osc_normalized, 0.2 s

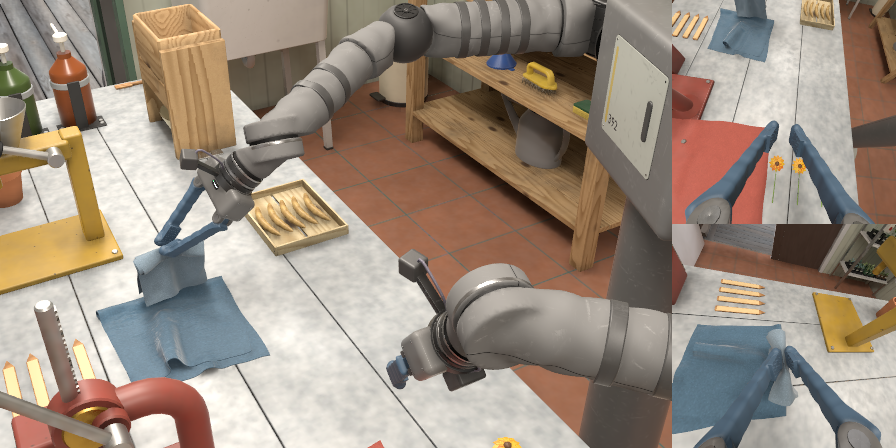R 826 -21 980, 73 2 -68, 37 -85 37, 4. L 501 349 1021, 21 -58 -79, -94 -34 0, 18. Camera 640 1046 1701, -7 -83 -55, -99 10 -3

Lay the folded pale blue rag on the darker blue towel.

[-0.063, 0.151, -0.121, 0.061, 0.025, 0.001, 0.98, 0.000, 0.000, 0.000, 0.000, 0.000, 0.000, 0.71]
